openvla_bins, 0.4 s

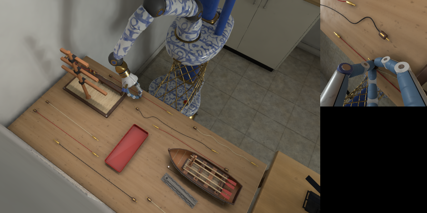R -121 -64 1283, 41 70 59, -69 -18 70, 5, tips 0 -6 143, 12 4 146, -12 4 145. Base. Camera 1152, 6 -47 -88

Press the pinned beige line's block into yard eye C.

128 125 122 128 128 128 0 128 130 127 124 127 125 132 127 125 128 128 128
